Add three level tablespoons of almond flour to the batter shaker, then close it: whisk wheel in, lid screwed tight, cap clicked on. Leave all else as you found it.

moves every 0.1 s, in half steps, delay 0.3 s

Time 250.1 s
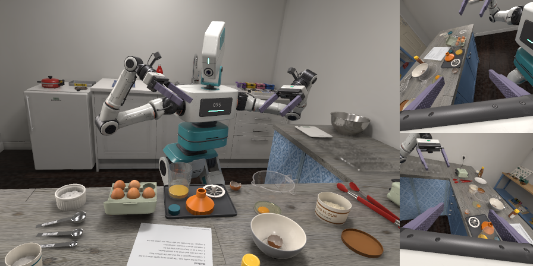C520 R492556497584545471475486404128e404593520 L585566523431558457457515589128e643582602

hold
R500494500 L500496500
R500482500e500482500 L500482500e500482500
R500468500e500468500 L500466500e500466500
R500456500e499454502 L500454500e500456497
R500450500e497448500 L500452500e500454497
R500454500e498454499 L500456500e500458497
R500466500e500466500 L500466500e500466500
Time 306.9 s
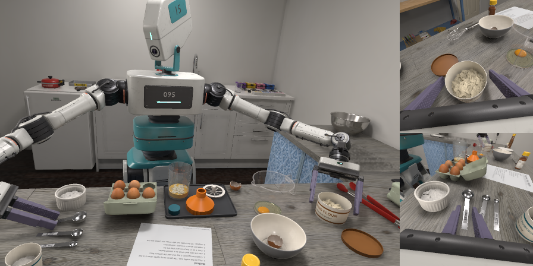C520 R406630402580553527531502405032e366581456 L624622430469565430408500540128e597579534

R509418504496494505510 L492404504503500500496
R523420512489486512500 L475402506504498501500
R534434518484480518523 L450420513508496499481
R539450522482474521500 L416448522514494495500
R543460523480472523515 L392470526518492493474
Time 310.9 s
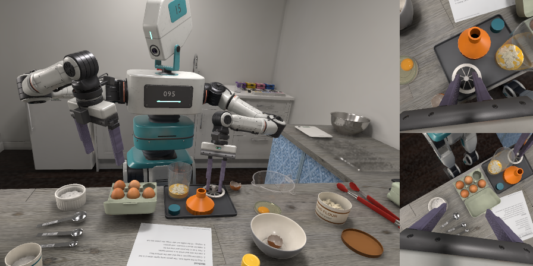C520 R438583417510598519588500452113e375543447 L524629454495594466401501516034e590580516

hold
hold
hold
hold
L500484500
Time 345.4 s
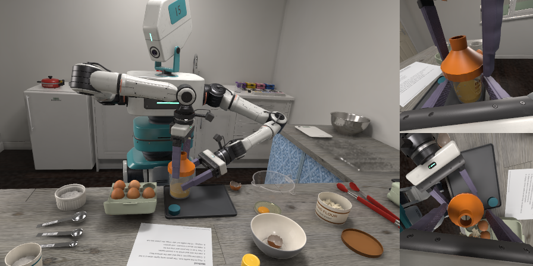C520 R492606450500600501478500402111e418532443 L489619449417534456453500588080e596580531

R500486500500478500500
R500472500500460500500
R499462494500442500494
R498462473501426498500
R495468446501418498475
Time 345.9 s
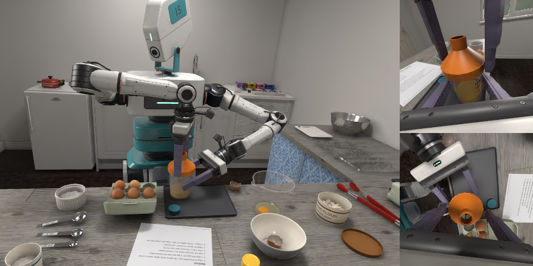C520 R492604450500600500490500401111e418532443 L490619449417534456453500588080e596580531

R493488422500428500500
R492510411500446500477
R490540404498468499500
R494570415497484498490
R496580452497492498500 L500498500
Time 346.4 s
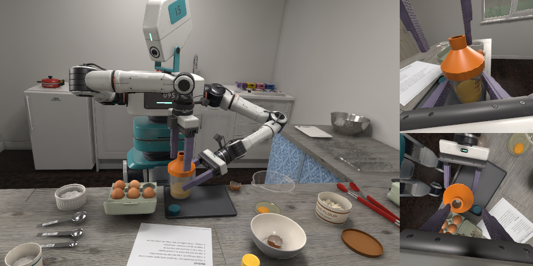C520 R491595438500600502554502416079e417534442 L490618448418535455451498587080e596579531

R500588483
R501574496e501526496
R500546500
R500520503
R502506501500500500497
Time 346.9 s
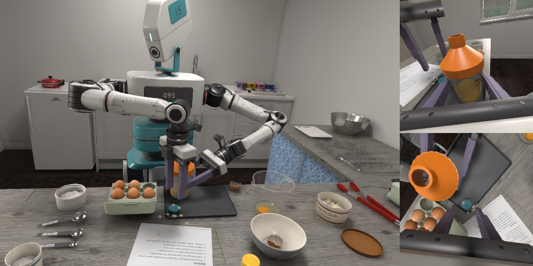C520 R490615423501600502563501423056e416545439 L490619449417535456453500588080e596580531

hold
R500500500500500500497
R499500502500500500497
hold
hold
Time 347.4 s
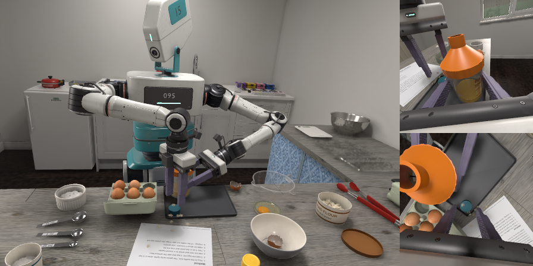C520 R490619423501600501563500423054e416547439 L490619449417534456453500588080e596580531

hold
R500510500
R498524499
R497534500
R497536500
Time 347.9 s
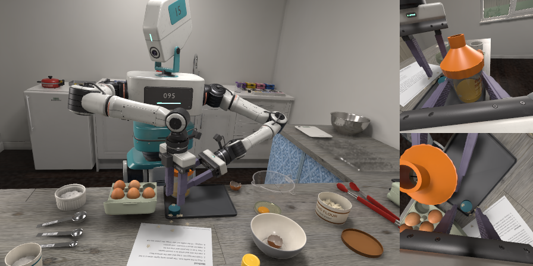C520 R490620423501600501563500422053e416547439 L490619449417534456453500588080e597580531

R498532499
R498526499
R500514500
R502504501
hold
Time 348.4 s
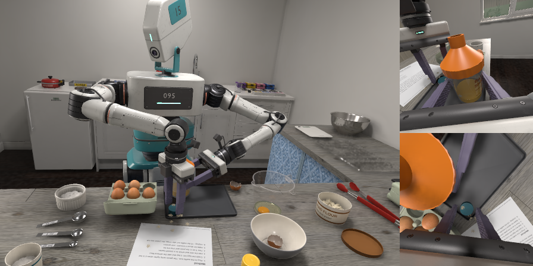C520 R489628423501600501563500422053e416551439 L490619449417534456453500588080e597580531

R500500500500500500466
hold
hold
hold
hold
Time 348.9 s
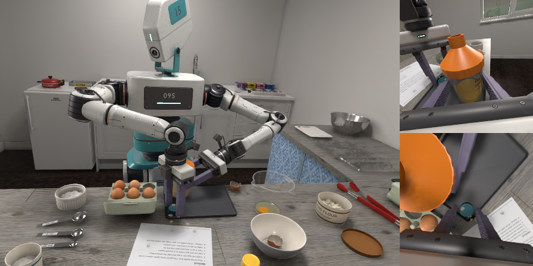C520 R490629423501600501563500422053e416552439 L490619449417534456453500588080e596580531

hold
hold
hold
R500486500
R500468500
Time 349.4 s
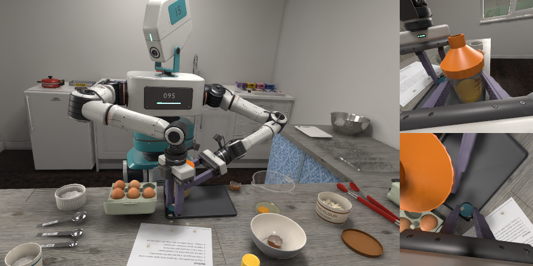C520 R490629423501600501563500422038e416552439 L490619449417534456453500588080e596580531

R502442501
R500420500
R500408500
R500404500
R500402500
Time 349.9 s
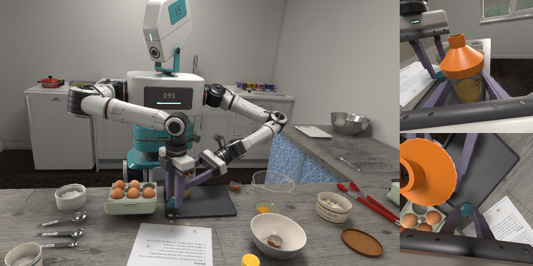C520 R490620423502600501563500422038e416549439 L490619449417534456453500588080e596580531

R500404503
R501412518
R504424538
R506450562
R506476575e496474509
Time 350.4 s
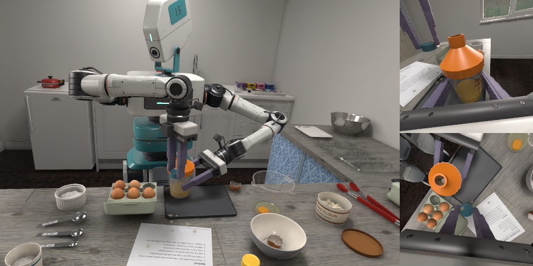C520 R490593424502600501563500422038e416536441 L490619449417534456453500588080e596580531

R506492562
R504496541
R503498520
R501500506
hold
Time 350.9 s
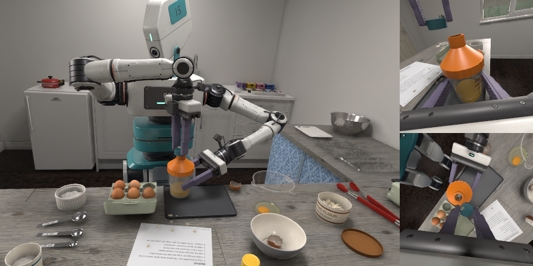C520 R491584440501600500563500422038e416528444 L490618449417534456453500588080e596580531

hold
R499502514
R500504530499500502500
R503506535494500508500
R506510532489500514500
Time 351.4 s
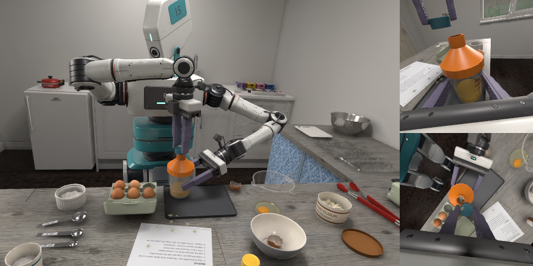C520 R491584441501600501563500422038e416528444 L490619449417534456453500588080e596580531

R506514519487500518500
R504514508486500515500
R500512500491500508500
R495510496
R494508495501500498500
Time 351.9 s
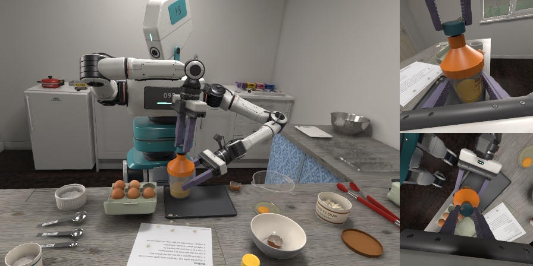C520 R492587449491599493563500422038e423525447 L490619449417534456453500588080e596580531

R494506495505500496500
R497506498510500490500
R498508499513500482500
R500512500512500484500
R500514500508500489500
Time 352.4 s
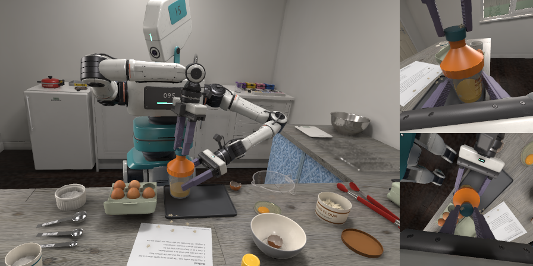C520 R491589448491599493563500422038e424526446 L489619449417535456453500588080e596579531

R502518501
R500524500
R500528500
R498532499
R498532499
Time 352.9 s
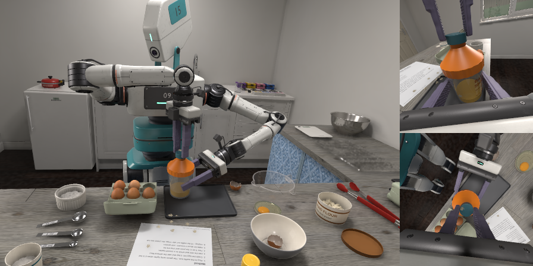C520 R492591448502600501563499422038e415531443 L490619449417534456453500588080e596580531

hold
R498528496500500503500
hold
hold
hold
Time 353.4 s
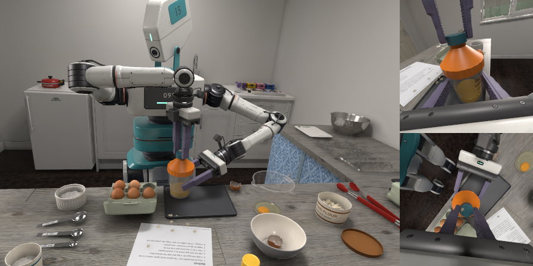C520 R492592449502600501563499422038e415531443 L490619449417534455452501588080e596580532

hold
hold
R497520498
R497514498
R498506499
R498500499
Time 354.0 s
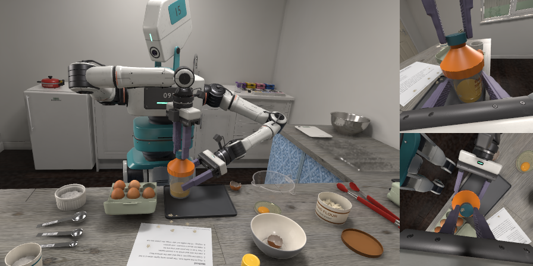C520 R492592448502600502563500422038e416531443 L490619449417534455453500588080e596580531

R498496499
R498494499
R500496500
hold
hold
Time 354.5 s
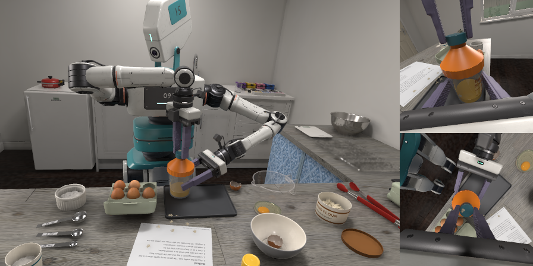C520 R491592448502600502563500422038e416531443 L489618449417534456453500588080e597580531

hold
hold
hold
hold
R498500499
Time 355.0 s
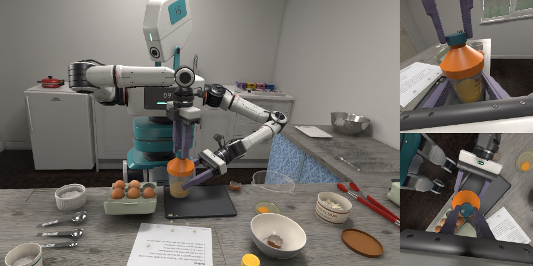C520 R492591448501600501563500422038e416531443 L489618449417534456453500588080e597580531

R498502499500500500526 L500502500500500500530
R498502499
hold
hold
hold
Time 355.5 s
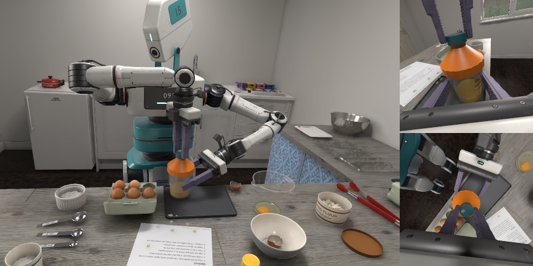C520 R492592448502600502563500422038e416531443 L490619449417535456453500588080e596580531

hold
L502498501
R502488501 L512498507
R500472500 L525496514
R494450498500504500500 L546490525
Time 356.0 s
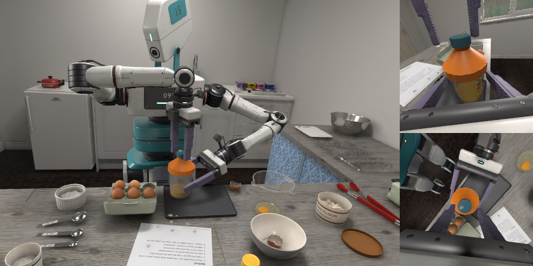C520 R491592448502600501563500422064e416531443 L490618449417534456453500588110e596580531

R485434496501510498500 L566484535501500498500
R462442491503526492500e448472509 L574476541505500494500
R440460483504540488500 L574468541507500488500
R427476477505548486500 L568460536509500482500
R427484477505550486500 L562458531511500478500
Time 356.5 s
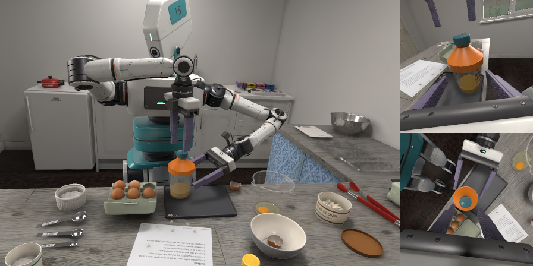C520 R490582448502600502560500420064e414527445 L500616454418535455453500588110e599577543

R430488480505548486500 L546466522510500483500
R437488480506544489500 L529478514507502490500
R454490485505532494500 L514490505504502495500
R472494491502520497500 L504498501
R486498495501510498500
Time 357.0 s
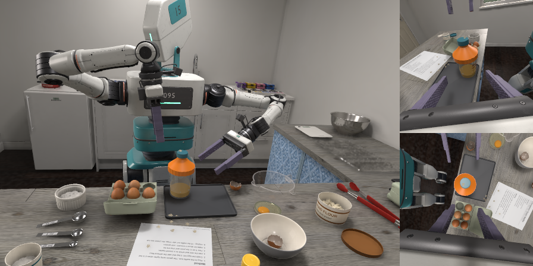C520 R472574442516599502520498402064e388527447 L517606463424551459452500588110e601563558

hold
hold
hold
hold
hold
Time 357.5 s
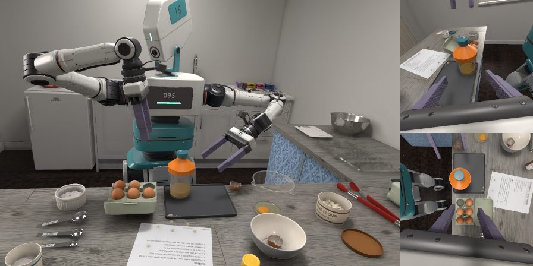C520 R464573440521598501503500400064e379528450 L519605464425553460453500588110e601562559

hold
hold
hold
hold
hold
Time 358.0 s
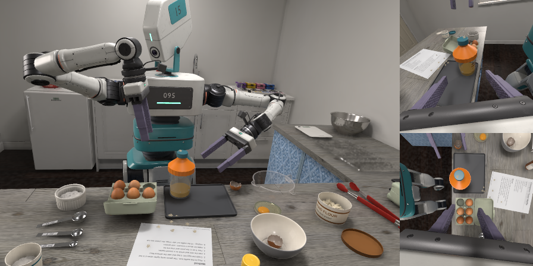C520 R464573440521598501503500400064e379528450 L519605464425553460453500588110e601562559

hold
hold
hold
hold
hold
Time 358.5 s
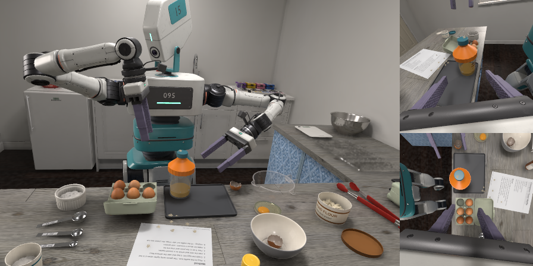C520 R464573440521598501503500400064e379528450 L519605464425553460453500588110e601562559

done
